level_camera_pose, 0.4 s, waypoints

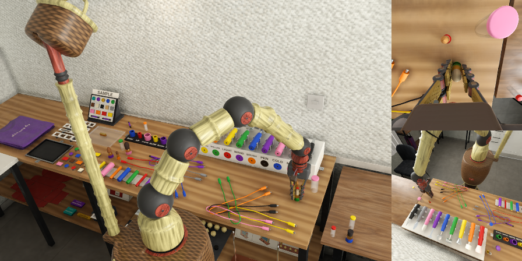R 326 1289 1280, -1 100 0, 89 1 -45, 20. Base. Camera 1319, -6 57 82, 99 11 0
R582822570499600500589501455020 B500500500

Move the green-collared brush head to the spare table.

R583817569500600500589500455019
